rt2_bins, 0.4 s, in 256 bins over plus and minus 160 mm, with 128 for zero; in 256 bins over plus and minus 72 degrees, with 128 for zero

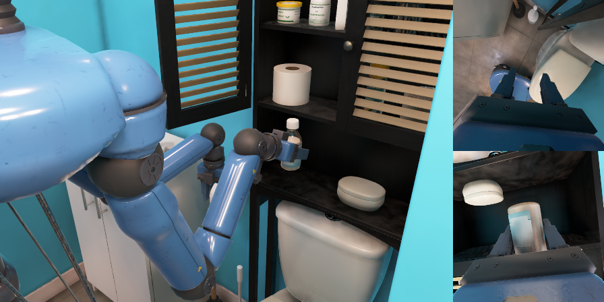R 652 -173 1072, 90 -1 -43, 1 100 0, 57. L 585 66 853, 0 0 -100, 29 -96 0, 52. Camera -233 -682 1576, 68 58 -45, 64 -77 -2

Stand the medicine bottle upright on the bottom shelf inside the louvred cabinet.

0 134 126 202 128 128 120 126 128 128 128 128 128 128 115
